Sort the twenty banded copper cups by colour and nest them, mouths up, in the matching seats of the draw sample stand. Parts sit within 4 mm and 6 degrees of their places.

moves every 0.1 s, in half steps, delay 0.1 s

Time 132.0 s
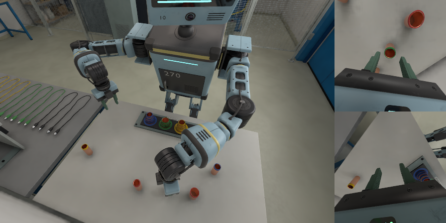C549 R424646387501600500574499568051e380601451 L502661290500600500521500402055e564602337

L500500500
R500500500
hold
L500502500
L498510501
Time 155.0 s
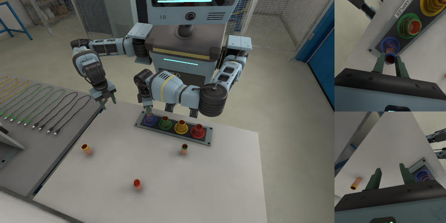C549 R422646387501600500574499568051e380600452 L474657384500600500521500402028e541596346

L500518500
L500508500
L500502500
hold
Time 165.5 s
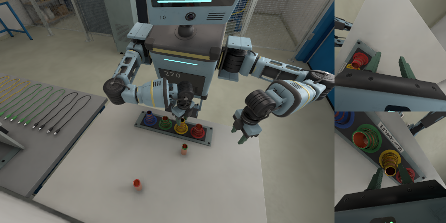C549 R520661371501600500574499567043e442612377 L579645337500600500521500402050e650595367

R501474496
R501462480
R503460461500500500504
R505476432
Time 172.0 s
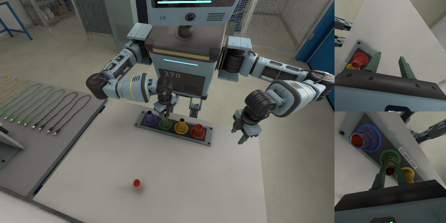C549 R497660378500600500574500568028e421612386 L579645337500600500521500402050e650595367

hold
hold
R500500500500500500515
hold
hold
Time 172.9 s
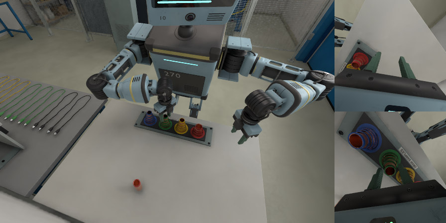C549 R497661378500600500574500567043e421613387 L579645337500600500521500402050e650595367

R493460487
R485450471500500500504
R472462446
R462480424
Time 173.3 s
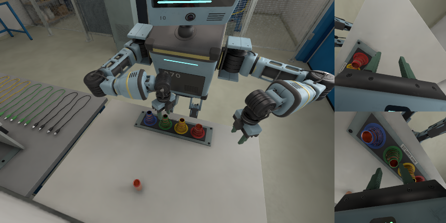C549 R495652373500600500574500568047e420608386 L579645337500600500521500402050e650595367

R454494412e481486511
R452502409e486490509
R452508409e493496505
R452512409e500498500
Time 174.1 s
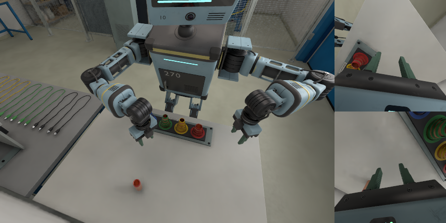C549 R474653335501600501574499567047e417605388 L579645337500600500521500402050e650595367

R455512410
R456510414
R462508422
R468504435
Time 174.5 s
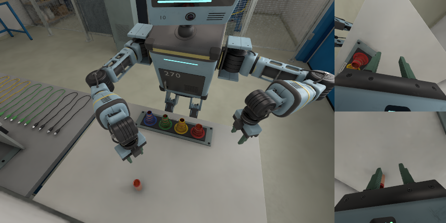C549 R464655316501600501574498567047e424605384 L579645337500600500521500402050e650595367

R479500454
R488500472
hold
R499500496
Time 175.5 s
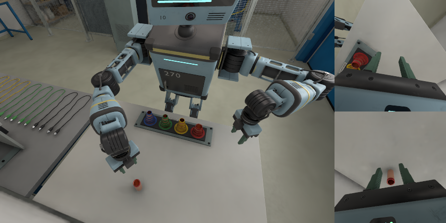C549 R460656308501600500574499568047e432604380 L579645337500600500521500402050e650595367

B513517500
B519524499
B521526499
B519524500
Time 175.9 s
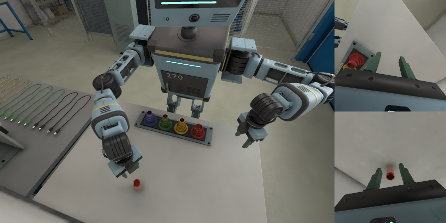C549 R464655301501600500574499567047e436604373 L583645330500600500521500402050e654595360

B514517500
B506508500
hold
hold
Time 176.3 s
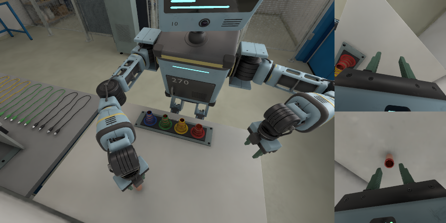C549 R470656292501600501574499567047e442604365 L589646321500600500520500402050e660595352

hold
hold
hold
hold
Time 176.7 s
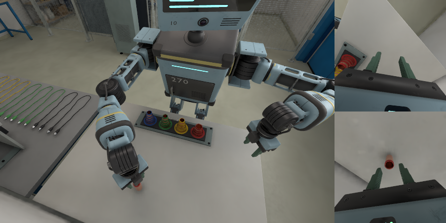C549 R470656293501600500574499567047e441604365 L588645322500600500521500402050e659595352

hold
R500506500
R499512498
R499510498
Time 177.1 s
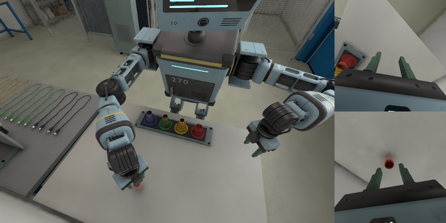C549 R470656293501600500574499567047e442605365 L589645322500600500521500402050e659595352

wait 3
R500500500
hold
hold
R498506501
R496516501
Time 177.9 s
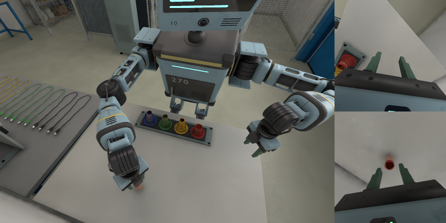C549 R470657293501600500574499567047e442605365 L589645322500600500520500402050e659595352

R498526501
R500532500
R500528500
R500518500
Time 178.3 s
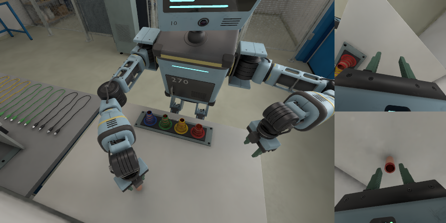C549 R469662293501600500574499567047e442608365 L589645322500600500520500402050e659595352

R500508500
hold
hold
R500500500500500500471
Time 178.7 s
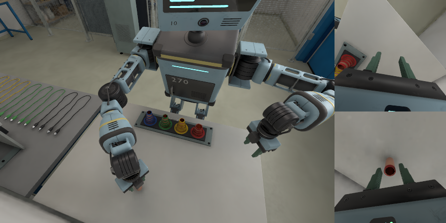C549 R469665293501600500574499567047e442609366 L589645322500600500520500402050e659595352

hold
hold
hold
hold
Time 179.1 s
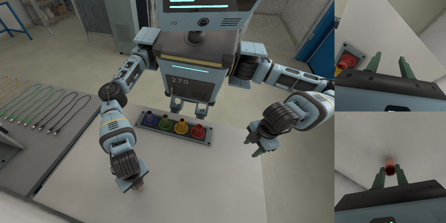C549 R469665293501600500574499567028e442609366 L589645322500600500520500402050e659595352

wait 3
R505490507
R514478514
R532466531
R552460551
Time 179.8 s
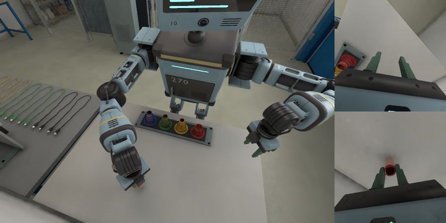C549 R470663295501600500574499567028e441609366 L589645322500600500520500402050e659595352

R565462564e476488509
R572466570e483488506
R575470573e492494503
R576470575e500496500
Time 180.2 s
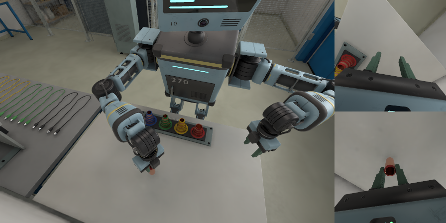C549 R484655307500600500574500567028e436607368 L589645322500600500520500402050e659595352

R576474575e508496497
R578474574e516496492
R580476575e522496490
R578478576e528496488
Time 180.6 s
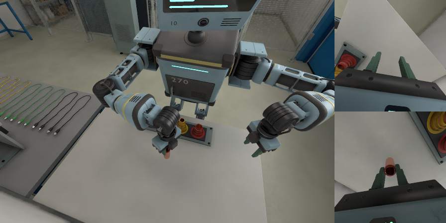C549 R502649325500600500574500567028e437606367 L589645322500600500521500402050e659595352

R578478574e533494486
R576482575501500497500e539492484
R576484575e541470483
R576484575e549466482
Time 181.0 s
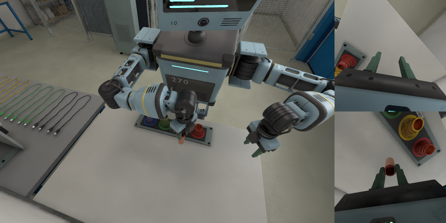C549 R519645341501600500574499567028e444604364 L589645322500600500520500402050e659595352

R576486575e560480483
R576490575e569492484
R568494565e564496488
R556500554e554500491
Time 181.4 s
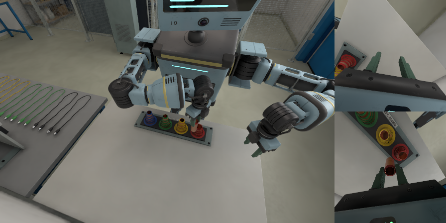C549 R535643357501600500574500567028e456599360 L589645322500600500520500402050e659595352

R537506538e537502495
R520510520
R509506507
hold
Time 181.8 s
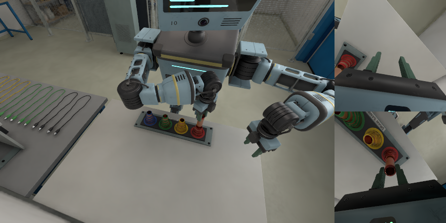C549 R542644364501600500574499567028e465600359 L589645322500600500520500402050e659595352

R500500500
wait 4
R498504501
R498508501
R498510501
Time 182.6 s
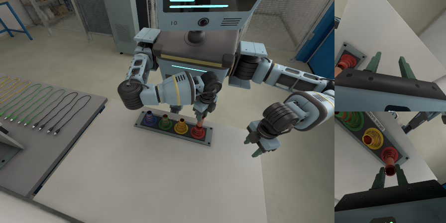C549 R542645364501600500574499567028e465600359 L589645322500600500521500402050e659595352

R500512500
R500514500
R500516500
R500518500
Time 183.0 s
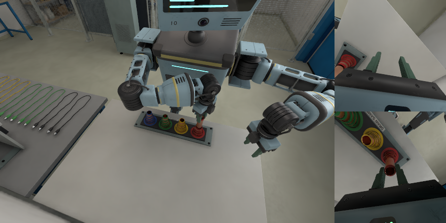C549 R542647364501600500574499567028e465602359 L589645322500600500521500402050e659595352

R500518500
R499524498
R499532498
R500536500
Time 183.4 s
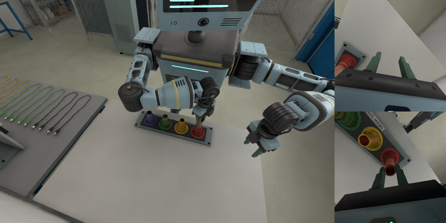C549 R542652364501600500574499567028e465604359 L589645322500600500521500402050e659595352

R502534499
R502528499
R502520499
R501510502
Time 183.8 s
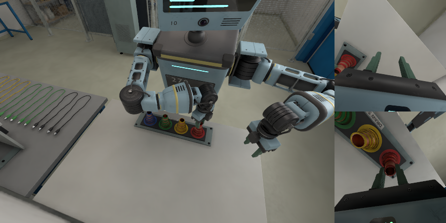C549 R542659364501600500574499567028e465608360 L589645322500600500521500402050e659595352

hold
hold
hold
R500500500500500500515
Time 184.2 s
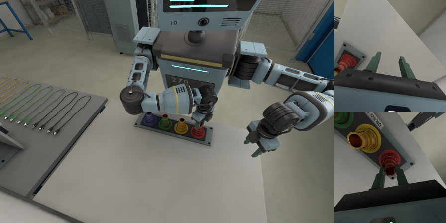C549 R543661364501600500574499567028e465609360 L589645322500600500520500402050e659595352

hold
hold
hold
R499492498
R497478499
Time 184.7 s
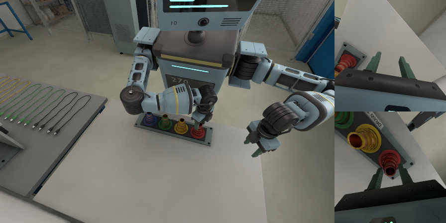C549 R543661364501600500574499567043e465609360 L589645322500600500520500402050e659595352

R487462500
R467450501
R437450503500500500507
R413464506
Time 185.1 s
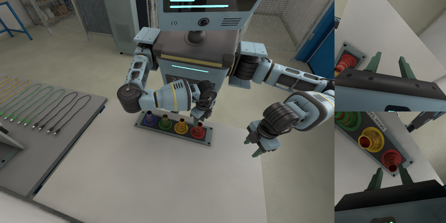C549 R539653364501600500574499567043e461605360 L589645322500600500521500402050e659595352

R396478505
R391486505e394488536
R390492507
R390494507
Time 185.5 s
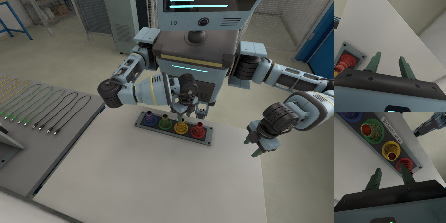C549 R518647366501600500574499567050e441603366 L589645322500600500520500402050e659595352

R390496507
R389498506
R389500506
R390500507
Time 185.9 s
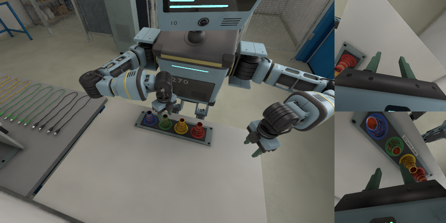C549 R497646367502600500574499567050e418603380 L589645322500600500520500402050e660595352

R392500507
R392500507
R389500506501500502500
R389500506e451488607
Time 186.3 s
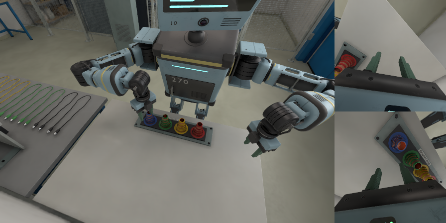C549 R470646369502600500574499568050e400603402 L589645322500600500520500402050e660595352

R390500507
R392500507
R398502507
R410500505
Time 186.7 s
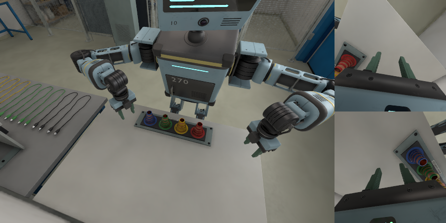C549 R446646371502600500574499568050e392601426 L589645322500600500520500402050e660595352

R430500502
R456500501
R475500502
hold
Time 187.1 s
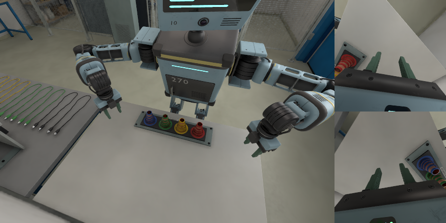C549 R431646372502600500574499568050e390600437 L589645322500600500521500402050e660595352

hold
hold
hold
hold
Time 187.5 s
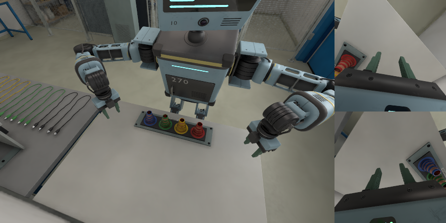C549 R430646372501600500574499567050e390600438 L589645322500600500521500402050e659595352

hold
hold
hold
hold
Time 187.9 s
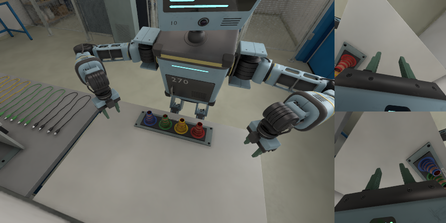C549 R430646372501600500574499567050e390600438 L589645322500600500520500402050e659595352

hold
hold
hold
hold
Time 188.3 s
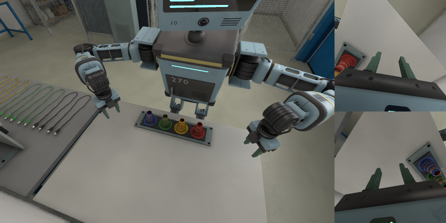C549 R430646372501600500574499567050e390600438 L589645322500600500520500402050e659595352

done
